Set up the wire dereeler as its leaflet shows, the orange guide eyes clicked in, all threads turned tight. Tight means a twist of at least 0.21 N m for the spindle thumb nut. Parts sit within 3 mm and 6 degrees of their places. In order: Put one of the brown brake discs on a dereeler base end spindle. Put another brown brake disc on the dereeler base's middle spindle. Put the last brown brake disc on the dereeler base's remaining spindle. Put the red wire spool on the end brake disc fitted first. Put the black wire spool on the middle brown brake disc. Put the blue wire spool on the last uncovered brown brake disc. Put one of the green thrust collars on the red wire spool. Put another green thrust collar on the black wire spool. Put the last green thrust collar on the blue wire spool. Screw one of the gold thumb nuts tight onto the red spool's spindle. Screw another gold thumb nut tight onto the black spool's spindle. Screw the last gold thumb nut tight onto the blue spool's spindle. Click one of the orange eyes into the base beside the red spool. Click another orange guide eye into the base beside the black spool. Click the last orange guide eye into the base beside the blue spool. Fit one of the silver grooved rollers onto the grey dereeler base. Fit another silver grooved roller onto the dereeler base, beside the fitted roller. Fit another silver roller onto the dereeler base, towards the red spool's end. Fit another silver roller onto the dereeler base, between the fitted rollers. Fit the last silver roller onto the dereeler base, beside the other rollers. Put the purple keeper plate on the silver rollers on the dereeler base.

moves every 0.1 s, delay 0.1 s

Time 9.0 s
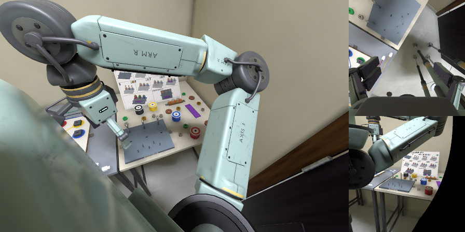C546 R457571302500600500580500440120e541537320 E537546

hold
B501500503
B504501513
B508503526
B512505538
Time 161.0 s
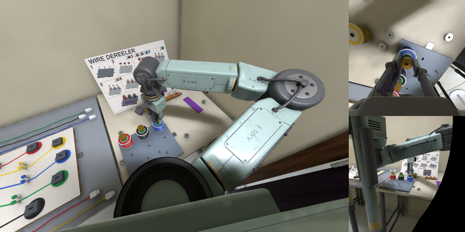C554 R481615332500600500572500430027e567550304 E490554

R499500500500558500500e498497500
R499500501500559500500e499499501
R499500501500556500500e499501502
R499500501500543500500
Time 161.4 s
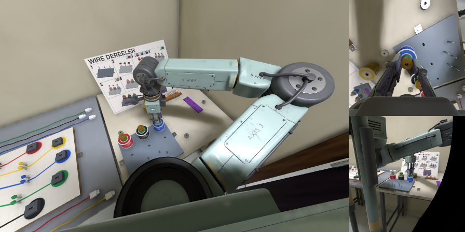C554 R481615332500600500494500400027e566547303 E490554

R499500501500527500500
R500499501500520500500
R500499501500519500500e501502500
R500499501500520500500e502512504
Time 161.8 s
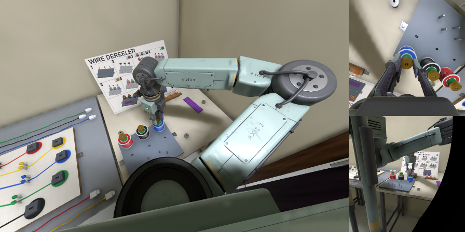C554 R481615332500600500447500415027e566545303 E490554

R499499501500522500500
R500500501500535500500e500497499
R500500501500549500500e501502500
R500500501500555500500
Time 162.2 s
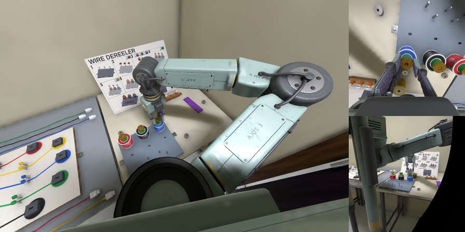C554 R481615332500600500418500442027e566547303 E490554

R500500501500557500500e501502500
R500500501500559500500e501501500
R500500501500556500500e502500499
R500500501501543500500e501504501
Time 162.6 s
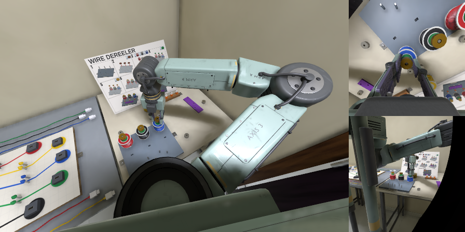C554 R481615332500600499402500522027e566547303 E490554

R500500501500528500500
R500499500500520500500
R500499500501519500500
R500499500500519500500e499495498
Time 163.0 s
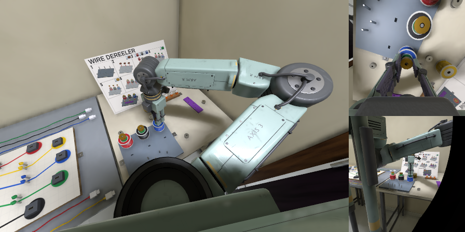C554 R481615332500600500425500566027e566547303 E490554

R500499500500522500500e501507502
R500499500500535500500e502507502
R500499500500545500500
R500499500500532500500
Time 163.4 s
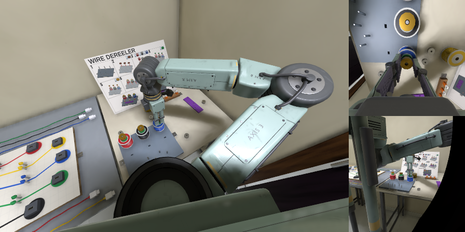C554 R481615332500600500455500589027e567547303 E490554

R500499500500512500500
hold
hold
R500500500500484500511
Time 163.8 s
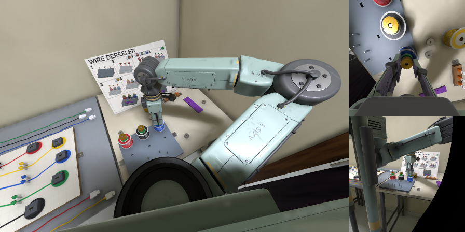C554 R481616332500600500482500598027e566545302 E490554

R500500500500467500500
R500500500500454500500e503519506
R499500500500447500500
R499500500500444500500
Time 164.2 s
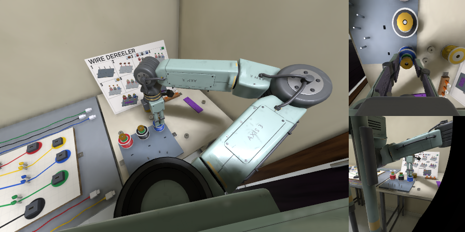C554 R481615332500600500443500582038e567549304 E490554

R500500500500442500500e502523507
R500500499500441500500
R500500499500442500500
R500500500500442500500
